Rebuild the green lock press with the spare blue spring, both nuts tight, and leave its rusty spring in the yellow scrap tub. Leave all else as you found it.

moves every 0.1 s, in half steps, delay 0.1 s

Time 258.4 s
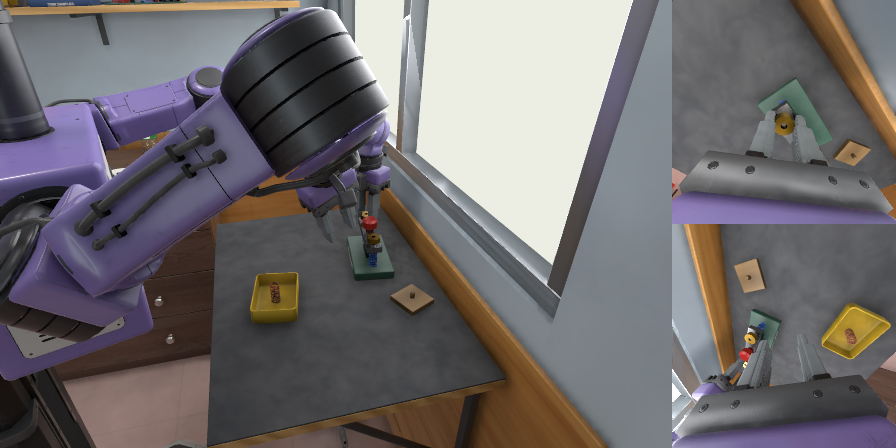C530 R501601411519595525422530445038e496520319 L517622461500600500571500430026e435549467

L500500500500642500500
L500500500500642500500
L500500500500634500500
L500500500500598500500
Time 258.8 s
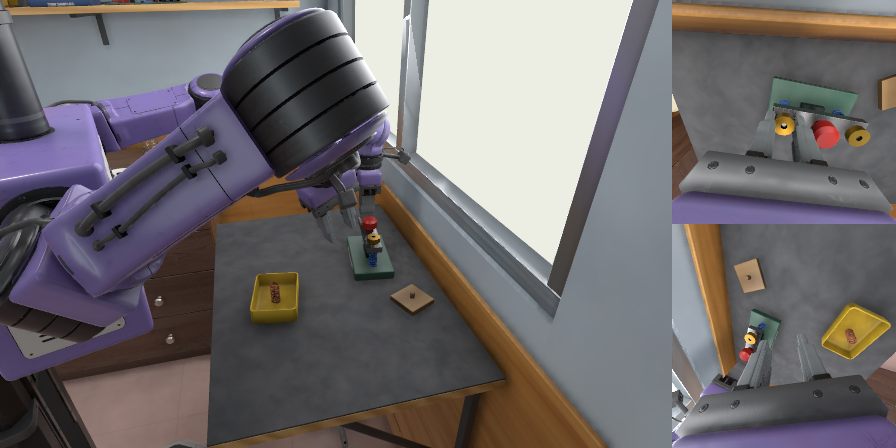C530 R501601411519595525422530445038e496520319 L517622461500600500500500400026e434553469

hold
hold
L500498500500506500500
hold
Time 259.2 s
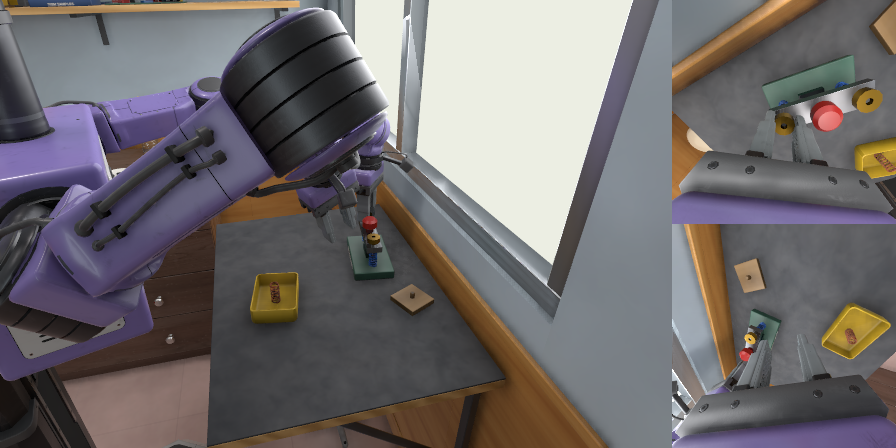C530 R501601411519595525422530445038e496520319 L517622461500600500459500409026e434554469

hold
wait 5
L500496500500500500510
L500496500500500500509
hold
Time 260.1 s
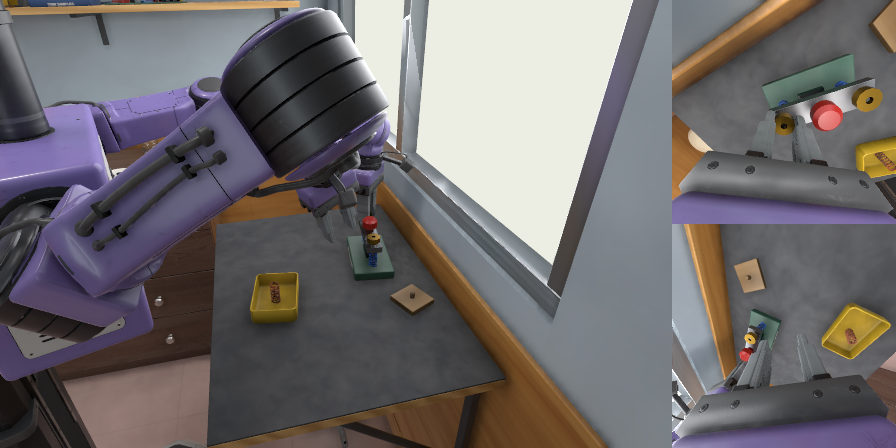C530 R501601411519595525422530445038e496520319 L517622461500600500458500409036e434554469

hold
L500502500500480500500e499504501
L500502500500442500500
L499502501500406500500
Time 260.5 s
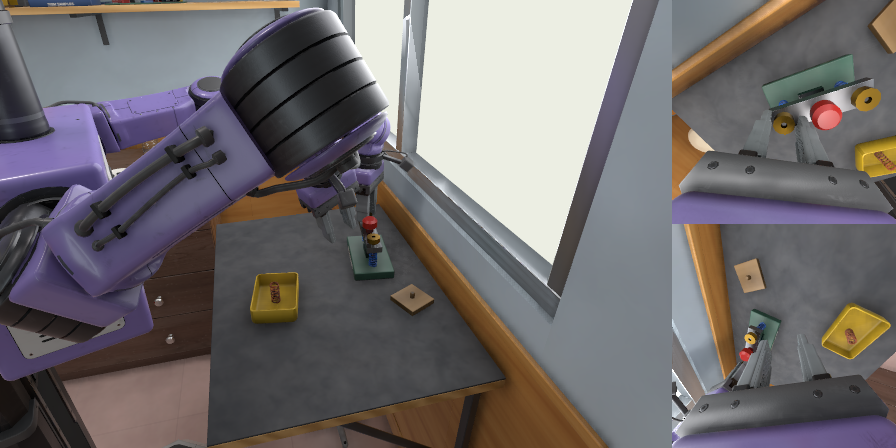C530 R501601411519595525422530445038e496520319 L517621461500600500460500408035e434554469

L499500501500384500500
L499498499500378500500e503484495
L499498499500376500500
L499498499500374500500
